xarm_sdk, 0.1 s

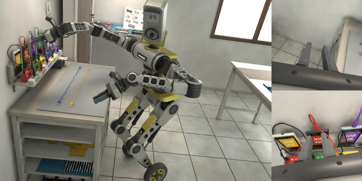R 715 -237 349, 77 -45 -45, -46 -88 9, 22. L 535 272 200, 82 -21 -53, -30 -95 -8, 26. Base. Camera 961 1220 792, -51 -74 -45, -85 51 13
right.set_servo_cartesian([715.4, -237.4, 349.4, 168.6, -62.7, -17.2])
right.set_gripper_position(172)
left.set_servo_cartesian([535.5, 272.1, 199.5, -171.1, -57.6, -25.2])
left.set_gripper_position(199)
base.move(0.0, 0.0, 0.0)

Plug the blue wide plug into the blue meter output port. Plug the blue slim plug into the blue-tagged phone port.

right.set_servo_cartesian([691.9, -226.7, 350.7, 155.5, -58.7, -0.8])
left.set_servo_cartesian([535.0, 277.0, 190.4, -168.1, -52.4, -30.6])
